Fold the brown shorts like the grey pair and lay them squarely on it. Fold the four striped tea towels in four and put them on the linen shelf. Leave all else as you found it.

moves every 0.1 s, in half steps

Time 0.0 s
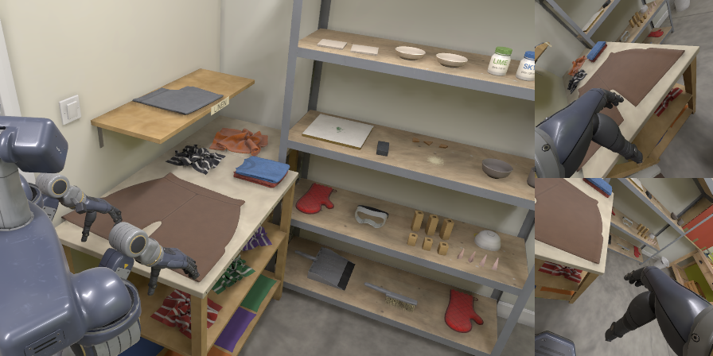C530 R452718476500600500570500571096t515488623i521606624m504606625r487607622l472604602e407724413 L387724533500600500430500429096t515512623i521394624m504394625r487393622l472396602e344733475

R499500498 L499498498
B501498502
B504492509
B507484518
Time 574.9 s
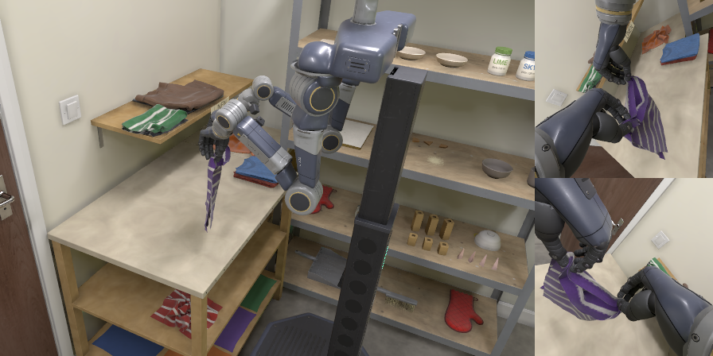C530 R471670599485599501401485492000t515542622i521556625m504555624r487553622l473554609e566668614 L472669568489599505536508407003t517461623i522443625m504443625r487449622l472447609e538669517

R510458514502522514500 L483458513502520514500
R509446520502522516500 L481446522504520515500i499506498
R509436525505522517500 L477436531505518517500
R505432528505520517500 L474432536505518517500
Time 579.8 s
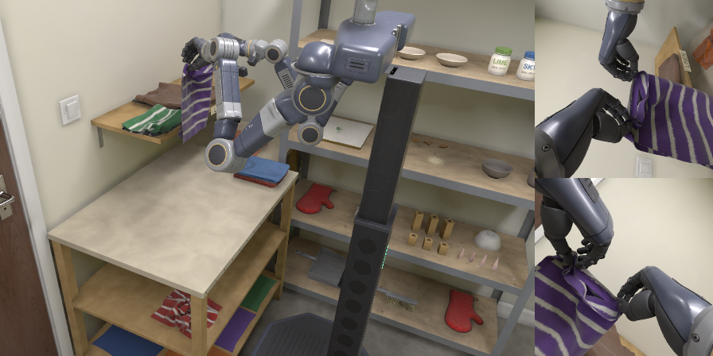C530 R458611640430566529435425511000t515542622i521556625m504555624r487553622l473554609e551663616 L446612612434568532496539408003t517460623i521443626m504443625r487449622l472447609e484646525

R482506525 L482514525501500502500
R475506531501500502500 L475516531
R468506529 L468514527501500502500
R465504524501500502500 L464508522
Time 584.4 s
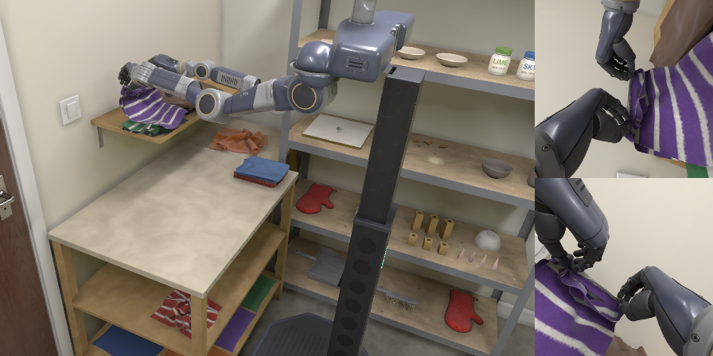C530 R398643669433569528432428513000t515542622i521556625m504555624r487553622l473554609e523643629 L386645641437571531497538407003t517460623i521443626m504443625r487449622l472447609e475621551

R546506480492500479500 L550502477492500479500e491516465
R546508480492500479500 L550504477492500479500
R542510481493500481500 L544508478491500482500
R542514485493500481500 L541510483491500482500
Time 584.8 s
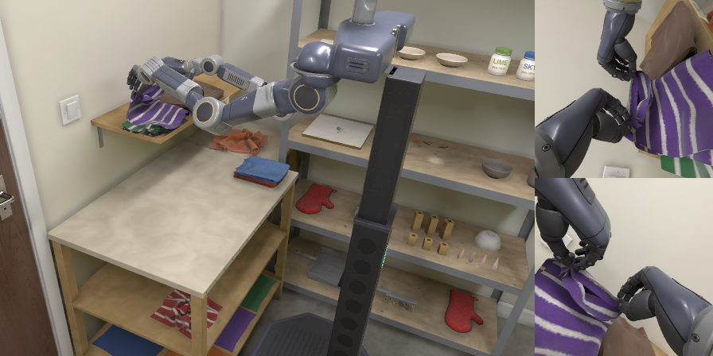C530 R408645664444579524422440517000t515542622i521556625m504555624r487553622l473554609e527647626 L396646636448582526502532405003t517460623i521443625m504443625r487449622l472447609e473625543

R540514485491500480500e503504487 L540512485492500479500
R538516486491500480500 L540514485492500479500
R537518484492500479500 L539516484491500480500
R537520484492500479500 L537518484491500480500
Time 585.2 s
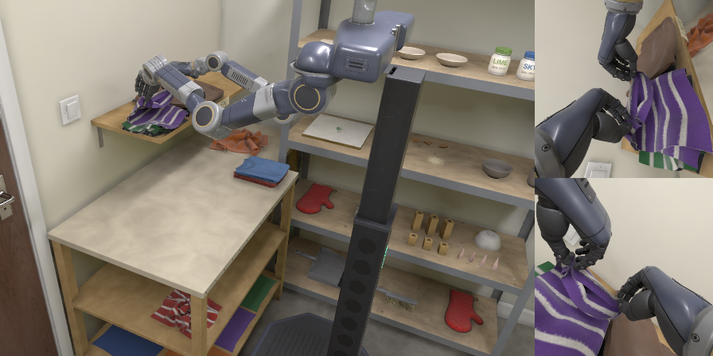C530 R416650661457588518414454521000t515542622i521556625m504555624r487553622l473554609e528649624 L404650633462590521507525403003t517460623i521443625m504443625r487449622l472447609e473627540

R535520485492500479500 L535520485492500479500
R534522487491500480500 L535522485493500481500
R528520489492500484500 L530520488494500485500
R523514492495500489500 L523514492495500487500
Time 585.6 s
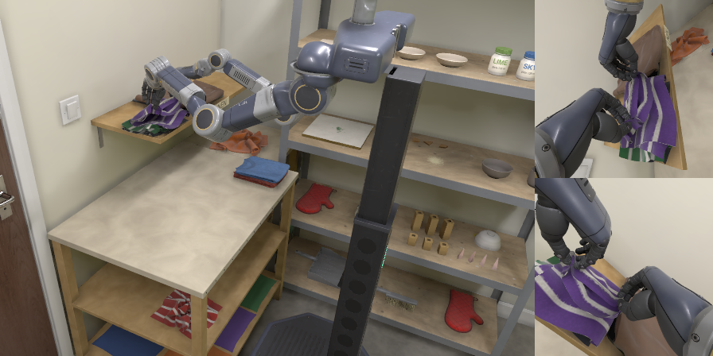C530 R423655658470595512408468523000t515542622i521556625m504555624r487553622l473554609e529649623 L412655630475595516510519402003t517460623i521443625m504443625r487449622l472447609e474629539

R514506496498500494500 L513508495
hold
hold
hold
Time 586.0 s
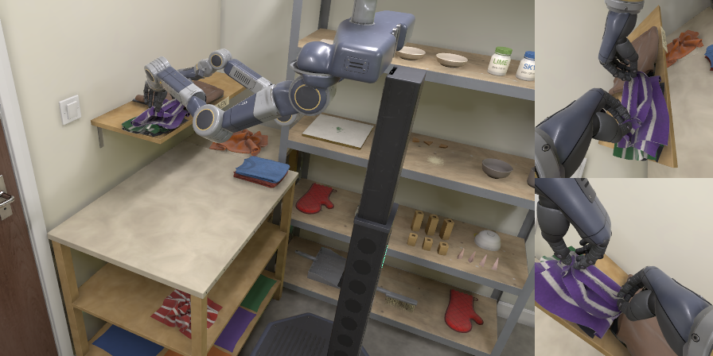C530 R425656658472595512407470523000t515542622i521556625m504555624r487553622l473554609e529649623 L413657629478596515510517402003t517460623i521443625m504443625r487449622l472447609e474629539

L504498499
hold
R506498498499500498500 L505498497
R507500496 L509500496498500499500
R511502495499500498500 L514502492497500497500
R515506496499500496500 L518504491499500496500
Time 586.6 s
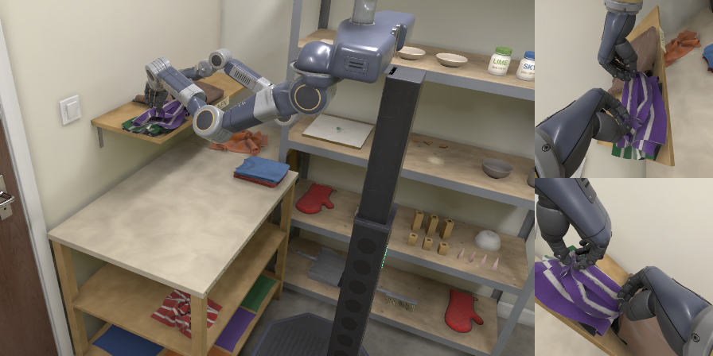C530 R426656657474596511407472524000t515542622i521556625m504555624r487553622l473554609e529650623 L415657629479597513510516402003t517460623i521443625m504443625r487449622l472447609e474630539

R515508496499500496500 L520506489499500496500
R515510496497500495500 L516508490498500494500
R514512496497500495500 L513512493498500494500
R508516500498500494500 L511514493497500495500
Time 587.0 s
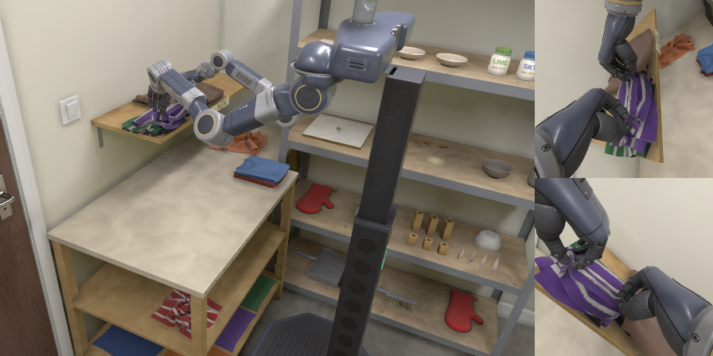C530 R429659656477597509406476524000t515542622i521556625m504555624r487553622l473554609e530651623 L418659627483598513511515402003t517460623i521443625m504443625r487449622l472447609e475632537

R506516500498500494500 L509514494497500495500
R504512501 L505512497
R504508499499500498500 L503508497499500498500
hold
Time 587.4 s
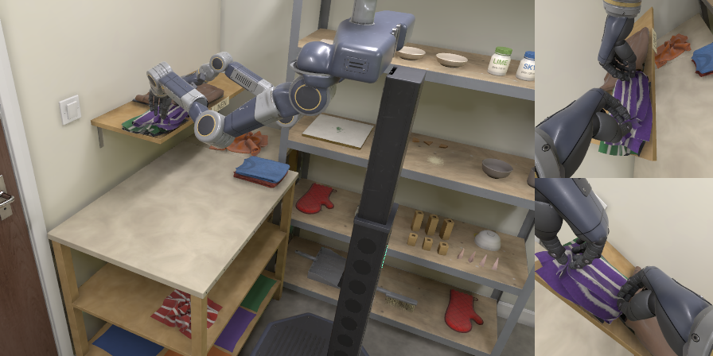C530 R429662656480598508405479524000t515542622i521556625m504555624r487553622l473554609e531651623 L419662626486598511511513401003t517460623i521443625m503442625r487449622l472447609e475632537

R504498499
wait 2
Rt501504499i500497499m500501500r500501500l500501500 Lt499493498i500505498m501503499r500499500l500498500
R504498501t500495501i500503500m500506501r500508500l499507500 L503498497t499502500i500497500m501497500r500491500l499493501
R506498500t500485502i500511500m500513501r500511500l499514500 L503498495t498513501i500488500m500489500r500483501l499486501
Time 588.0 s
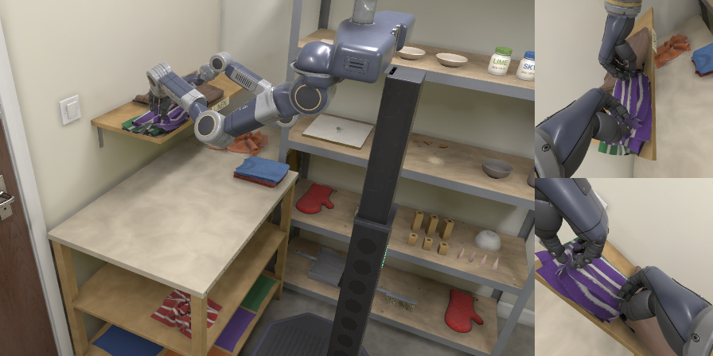C530 R430662656481598509405479524002t516540623i521558625m504559625r487557622l472558609e531651623 L419662626486598511511513401005t516461624i521442625m504440625r487444622l472443610e475632537

R508498498t499481502i500514501m500514501r501514500l499514500 L502498493t498518501i500485500m500487500r500480500l500485500
R507498496t499484501l500509500 L505498495t499516501m500488500r500487499
Ri500506500m500505500r500509500l501508500 L505498495m500494500r500493499l501490499
R505500497t500497500 L505500495
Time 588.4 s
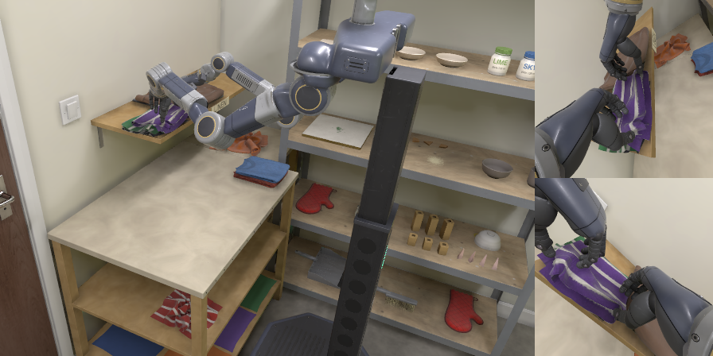C530 R430662656480598509405479524033t515523624i521571626m504571626r488570622l472571610e531651623 L419662625486598511511513401036t515478625i521428625m504428625r487428621l472428609e475633536

R508500498 L505500495
R508498498 L505498495
R508498498 L504498493
hold
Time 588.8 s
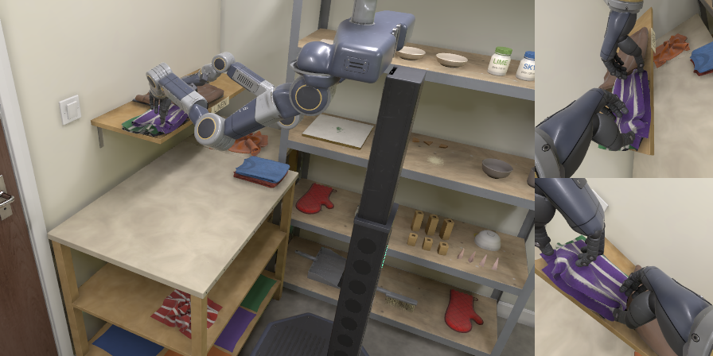C530 R432662656481598508405479524034t515522624i521571625m504571625r487572622l473574610e532652623 L419662624486598511511513401036t515479625i521428625m504428625r487427622l472425609e476634535

R506498498 L503498495
R506498498 L503498495
L503498495e495494495
R504498499
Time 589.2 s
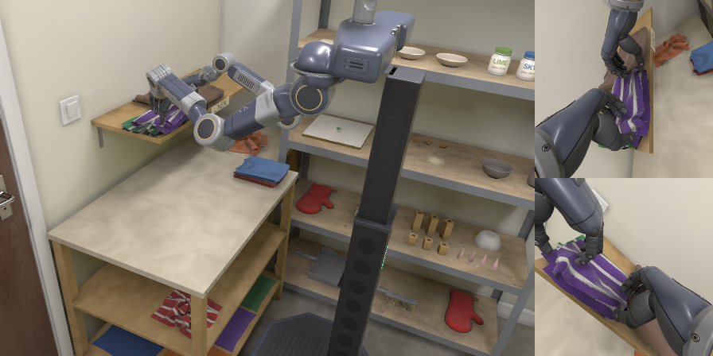C530 R432662656481598508405479524034t515522624i521571625m504571625r487572622l473574610e532652622 L419662623486598511511513401037t515479625i521428625m504428625r487427622l472425609e475634534

hold
hold
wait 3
L506498498
hold
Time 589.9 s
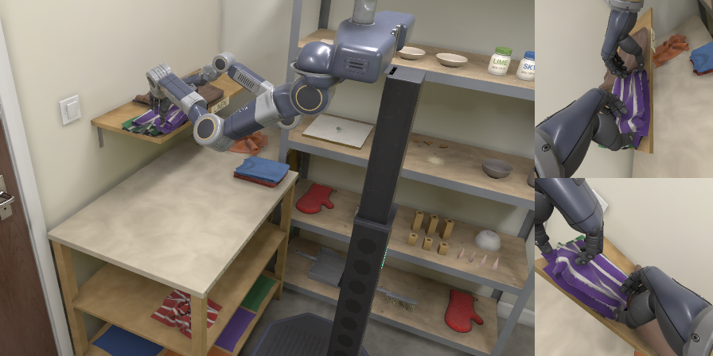C530 R432662656481598508405479524034t515522624i521571625m504571625r487572622l473574610e532652622 L419662623486598511511513401037t515479625i521428625m504428625r487427622l472425609e475633534

hold
hold
R504486499 L504484499
R504470499 L504470499
R505456497 L505456497
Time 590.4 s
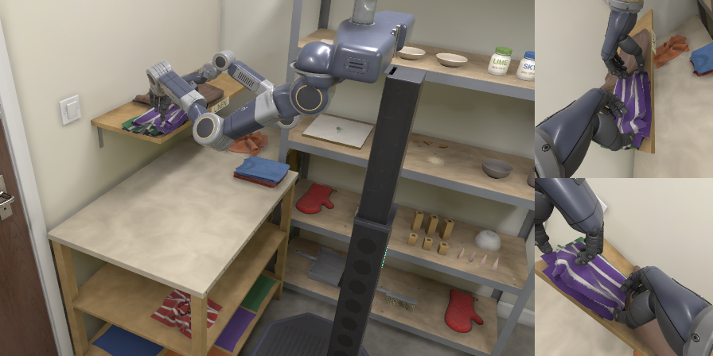C530 R432659656481598508405479524034t515522624i521571625m504571625r487572622l473574610e531652623 L419659623486598511511513401037t515479625i521428625m504428625r487427622l472425609e475632534

R511446495 L509446494
R521442494 L517442485
R531446494 L523446475
R535456493501498502500 L525456471502494501500
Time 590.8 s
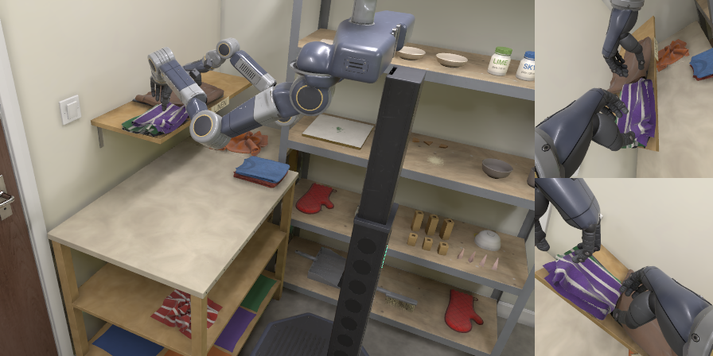C530 R436648655480598509405479524034t515522624i521571625m504571625r487572622l473574610e529650623 L422648620486598511511513401037t515479625i521428625m504428625r487427622l472425609e473630532

R537466492503496505500 L527466468505486505500
R540474494504496509500 L528476466508480508500
R540478494507494511500 L528480466511476510500
R542480493507494513500 L528482464511474510500
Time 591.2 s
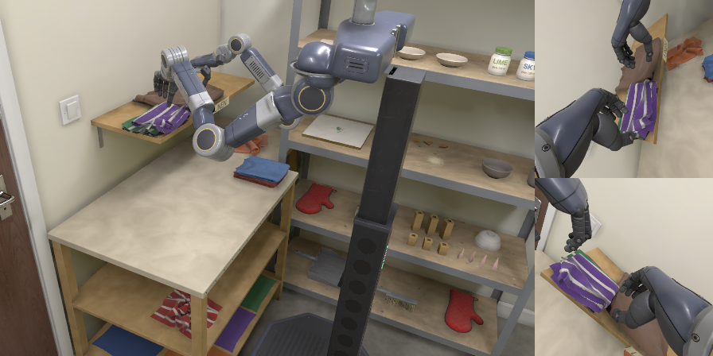C530 R444641653474596511406472520034t515522624i521571625m504571625r487572622l473574610e533653622 L427642613478596515524520405037t515479625i521428625m504428625r487427622l472425609e477638524

R542484493507494513500 L527484462511472510500
R544488495507494513500 L529488459511472510500e533538469
R544490495507492513500 L529492459511474510500
R536494495504494509500 L524494467510480508500
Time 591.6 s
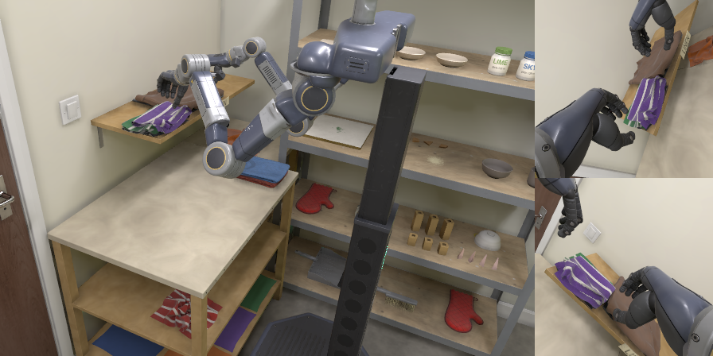C530 R453638652464592515409462513034t515522624i521571625m504571625r487572622l473574610e541659622 L432639604468593518542531414037t515479625i521428625m504428625r487427622l472425609e485647517

R526498497502496508500 L519498477506486507500
R514500498501498504500 L509500487503492503500
hold
R502500499
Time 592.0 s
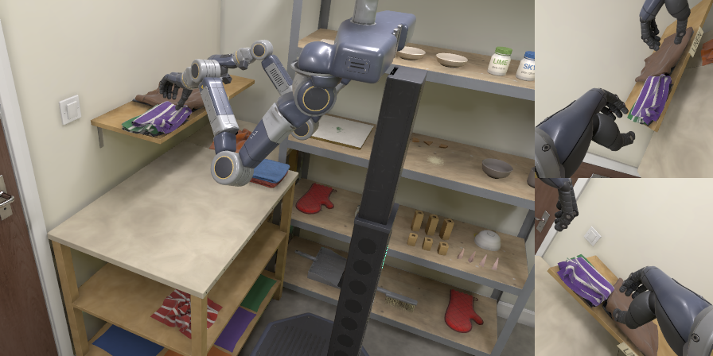C530 R456638651460590516410459511034t515522624i521571625m504571625r487572622l473574610e545661621 L435638601464591519546535419037t515479625i521428625m504428625r487427622l472425609e489651516

hold
L504498499
R504498499
hold
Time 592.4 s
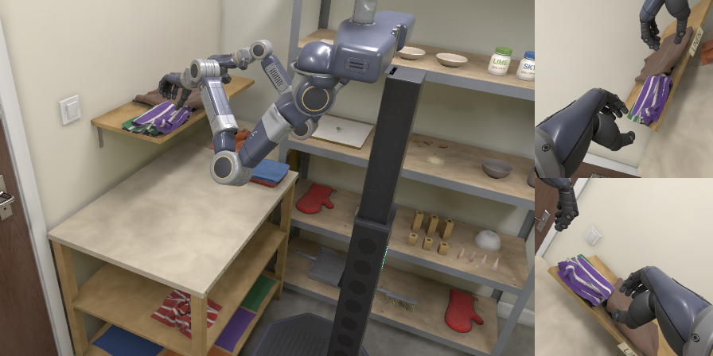C530 R456638651461591516410459511034t515522624i521571625m504571625r487572622l473574610e545661621 L434638601464591519546535419037t515479625i521428625m504428625r487427622l472425609e489651516

L504498499
R504500501 L504498499
hold
hold
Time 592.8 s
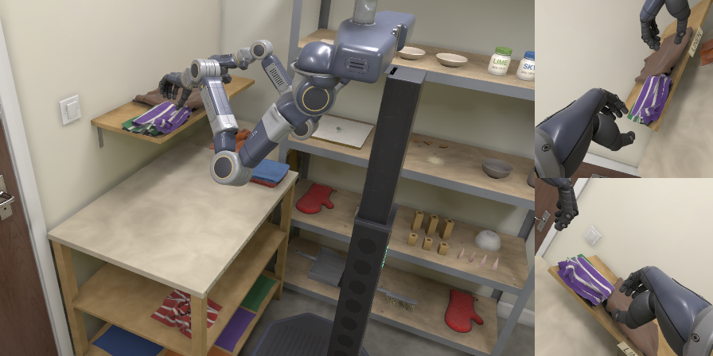C530 R456638652461591516410459511034t515522624i521571625m504571625r487572622l473574610e545661621 L435638601464591519546535419037t515479625i521428625m504428625r487427622l472425609e489651516

R502498499
R504502491500496500500t500498500i500502500m500502500r500501500l500501500 L508502492
R506512474501490498500 L517508479499502498500
R508522452501484496500 L528518464499506496500
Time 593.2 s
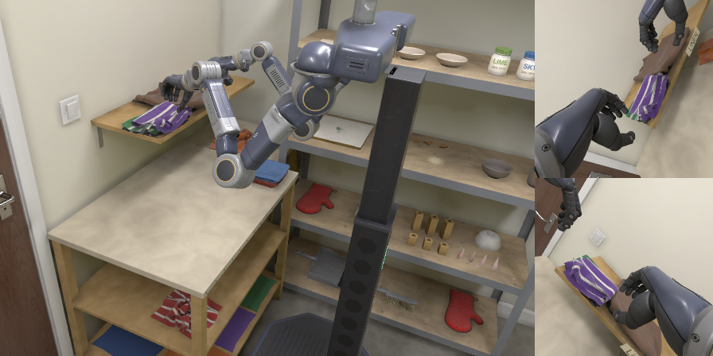C530 R456640648461591514409460506037t515521624i521573625m504573625r487573622l473575610e546661621 L437640598465592519546534418037t515479625i521428625m504428625r487427622l472425609e491652514

R509528433500476494500 L539526451499508496500
R511534425502470491500 L544532441501508496500
R511536423502468491500 L546532438500508494500
R511536423500470494500 L546532440498508494500
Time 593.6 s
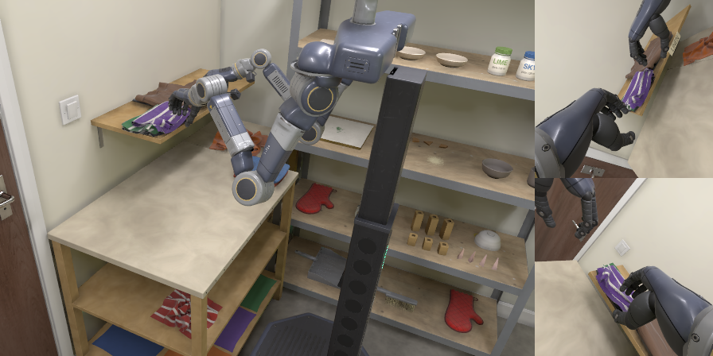C530 R458648631464593507407466485037t515521624i521573625m504573625r487573622l473575610e551663619 L446647585470593521542533415037t515479625i521428625m504428625r487427622l472425609e504660509

R509536423500470494500 L547534442498508494500
R509538423500468492500 L547534442498508494500
R511538425500470492500 L544532441498508492500
R511536425502470491500 L544532441498508492500
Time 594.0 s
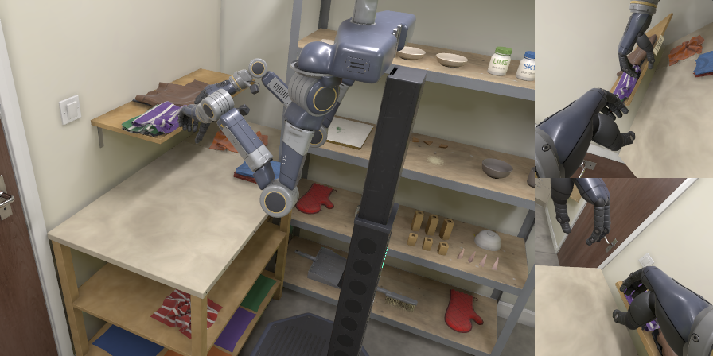C530 R460657614470595500411471464037t515521624i521573625m504573625r487573622l473575610e555665618 L456654572475594522538531413037t515479625i521428625m504428625r487427622l472425609e522666509

R511536423502470491500 L546532440498508494500
R511536423500470492500 L546532440498508494500
R511536423500470492500 L546534440498508494500
R509538423500470494500 L546534440498508492500
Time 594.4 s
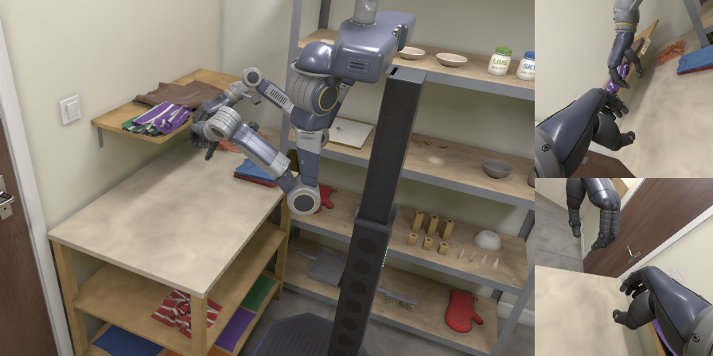C530 R462665596477597495420478444037t515521624i521573625m504573625r487573622l473575610e556665617 L466662559480595524534529411037t515479625i521428625m504428625r487427622l472425609e539669517

R509536423500470494500 L544534441498508492500
R509532431500472494500 L540530448498508494500
R507524448500478494500e489496488 L533524458499506496500
R506514467501488496500 L520514474499504496500
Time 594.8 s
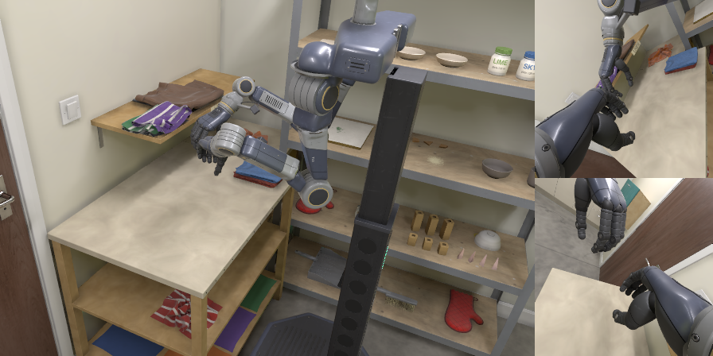C530 R463672582483598491431482430037t515521624i521573625m504573625r487573622l473575610e554665615 L474668548484596524530528409037t515479625i521428625m504428625r487427622l472425609e547668526

L510506489
R502500499 L503500497498500499500
R502500501498500501500
hold
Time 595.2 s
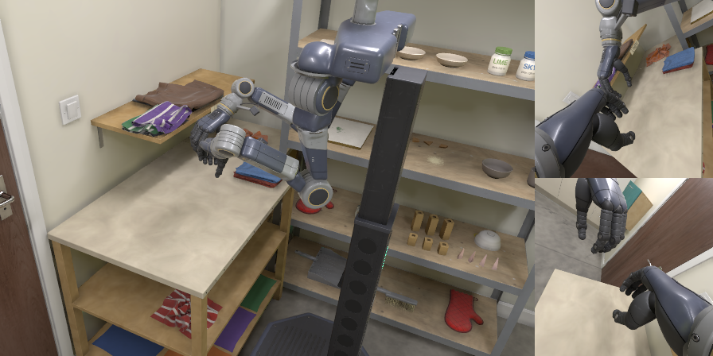C530 R463672581483598491432482429037t515521624i521573625m504573625r487573622l473575610e554664614 L474668548485596524530527409037t515479625i521428625m504428625r487427622l472425609e547668526

L504500501
R502498501
hold
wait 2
R502498501 L501500502
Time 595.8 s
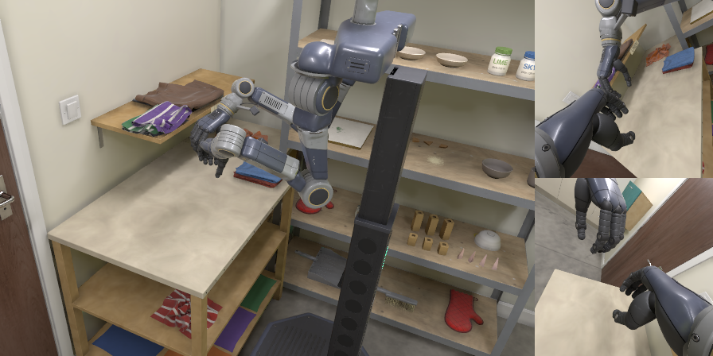C530 R463672582483598491432482429037t515521624i521573625m504573625r487573622l473575610e554664614 L474668548485596523530527409037t515479625i521428625m504428625r487427622l472425609e547668526

hold
L500500500
hold
hold
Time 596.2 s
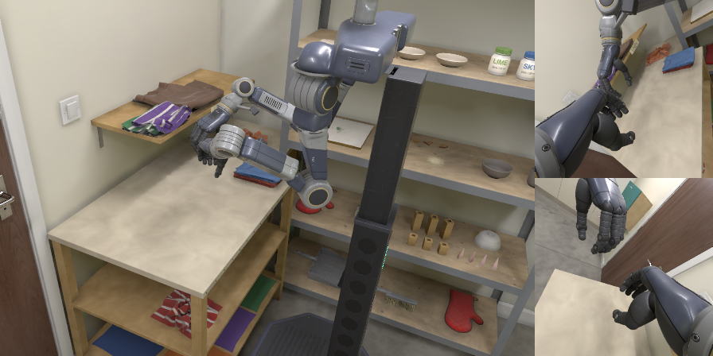C530 R463672582483598491432482429037t515521624i521573625m504573625r487573622l473575610e554664614 L474668548485596523530527409037t515479625i521428625m504428625r487427622l472425609e547668526

B499500500
R502500501 B493500500
B482501500
B469501500
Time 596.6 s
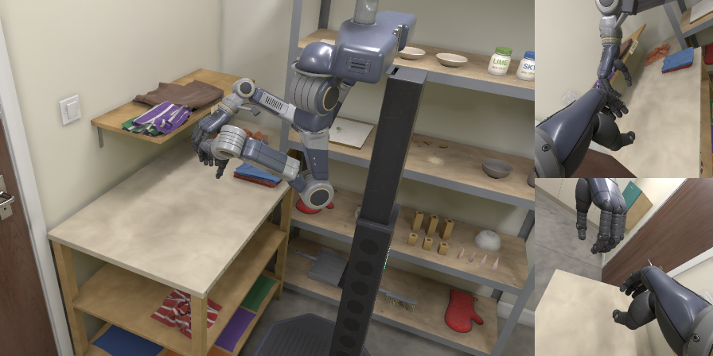C530 R465673581484598490432482429037t515521624i521573625m504573625r487573622l473575610e557664613 L475669547486596523530527409037t515479625i521428625m504428625r487427622l472425609e550668525

R513494495 B457502499
B448502499
B442502499
B439502500
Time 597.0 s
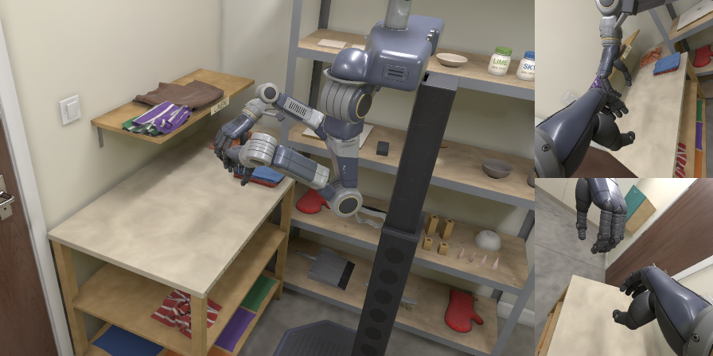C530 R487672571483598491432482429037t515521624i521573625m504573625r487573622l473575610e577665604 L497668537485596524530527409037t515479625i521428625m504428625r487427622l472425609e570668516

B439502500
R495500503500500500500 B442502499
B447502499
B455502500
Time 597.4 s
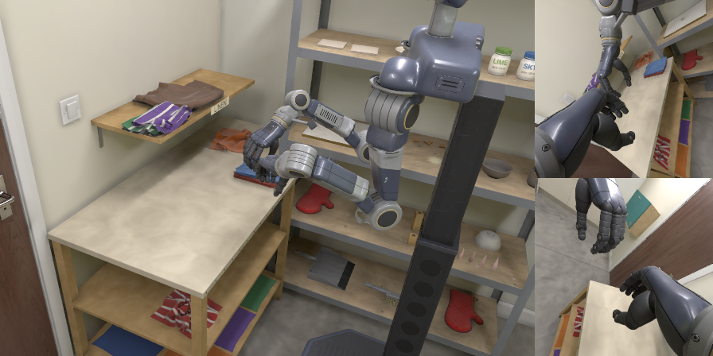C530 R510672560483598491432482429037t515521624i521573625m504573625r487573622l473575610e600664593 L520668526485596524530527409037t515479625i521428625m504428625r487427622l472425609e593668504

L501500502 B465502500
R499502502 B477501500
B489500500
hold
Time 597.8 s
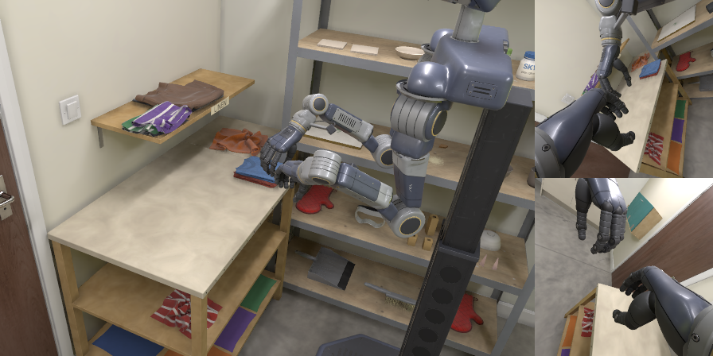C530 R521671555482598491432481429037t515521624i521573625m504573625r487573622l473575610e610664588 L532668520485596524530527409037t515479625i521428625m504428625r487427622l472425609e603668499

hold
hold
hold
hold
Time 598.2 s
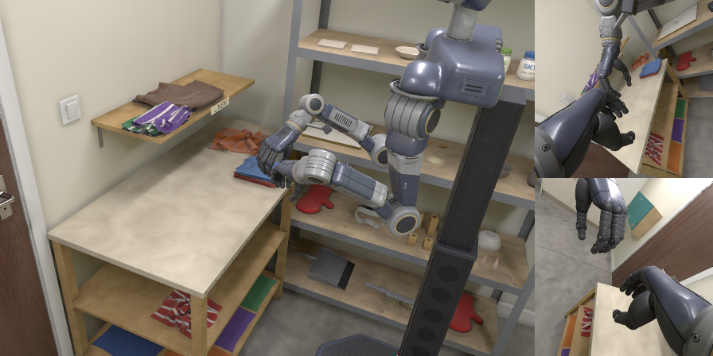C530 R519672556483598491431482430037t515521624i521573625m504573625r487573622l473575610e610664588 L529669522486596523530527408037t515479625i521428625m504428625r487427622l472425609e603668499

hold
hold
hold
hold
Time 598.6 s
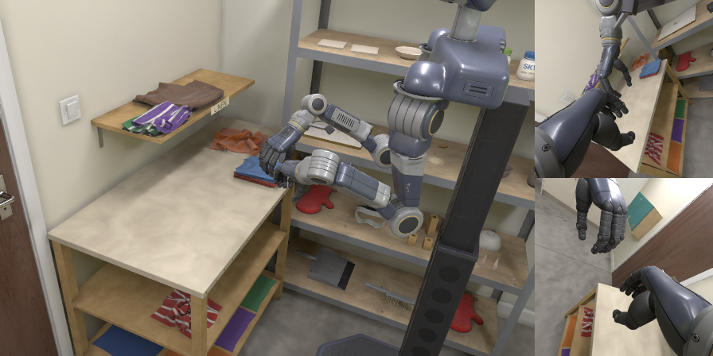C530 R520672555483598491432482429037t515521624i521573625m504573625r487573622l473575610e610664588 L530668521485596524530527409037t515479625i521428625m504428625r487427622l472425609e603668499

hold
R504502499 L504500499
R506506498e500508500 L506506498e500508500
R506512498e498516501 L504514501e499516498
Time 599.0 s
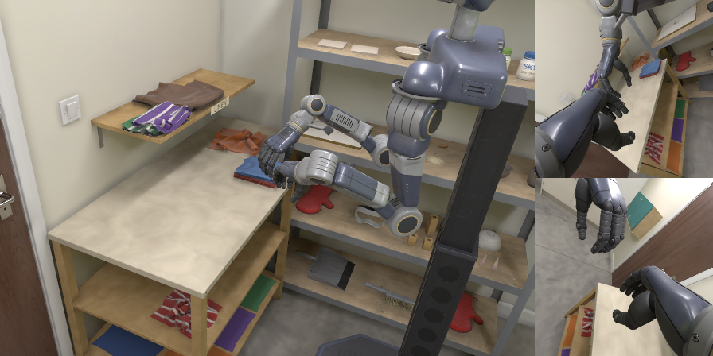C530 R520673555483598491432482429037t515521624i521573625m504573625r487573622l473575610e611665588 L530669521485596524530527408037t515479625i521428625m504428625r487427622l472425609e603669500

R504520501e498522501 L502520501e498524499
R501526502e498526501 L502526499e498528499
R501532502e498532499 L502532499e499534498
R502536499e498538501 L502536501e499538498
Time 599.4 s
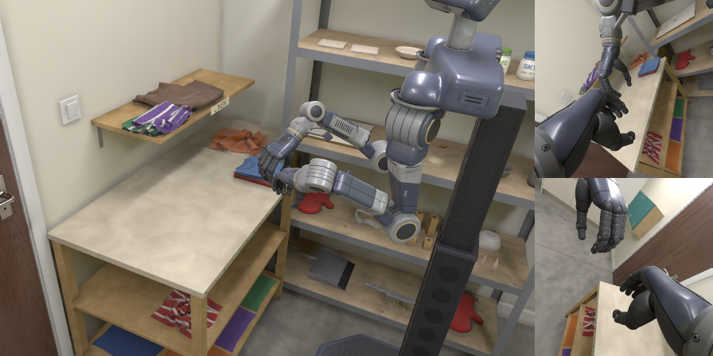C530 R520679556483598491432482429037t515521624i521573625m504573625r487573622l473575610e610671588 L530675521485596523530527408037t515479625i521428625m504428625r487427622l472425609e603675500

R504542499e500540500 L502542501e502540501
R504548501e504542501 L504548501e505540505
R504548501e504542501 L504548499e505540505
R502542501e500540500 L502540499e500540500
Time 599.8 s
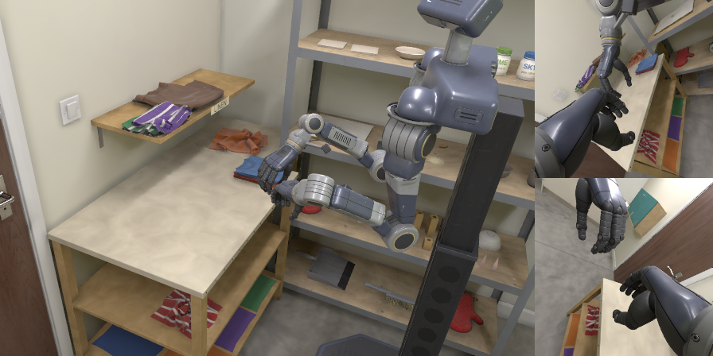C530 R520689555483598491432482429037t515521624i521573625m504573625r487573622l473575610e611680588 L530686521485596524530527409037t515479625i521428625m504428625r487427622l472425609e604683501

R500536500e498538499 L502536499e497540497
R502538499e498540501 L502540499e499540498
R502540499e500540500 L502540501e500540500
R502536501e498540501 L502536501e498540499
